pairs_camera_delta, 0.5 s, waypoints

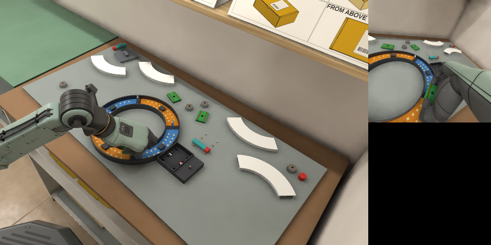R -158 74 878, -17 49 86, 99 8 15, 28, tips 23 24 130, 22 88 130, 8 54 76, -14 52 67. Base. Camera 1510, 5 -69 -72

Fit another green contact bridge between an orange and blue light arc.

position x=-1 y=+20 z=+22 grip=-15 thumb thumb_x=+1 thumb_y=+10 thumb_z=-3 index index_x=+1 index_y=-9 index_z=-3 middle middle_x=+0 middle_y=+0 middle_z=+0 ring ring_x=+0 ring_y=+0 ring_z=+0 | base forward=+0 left=+0 turn_left=+0.0
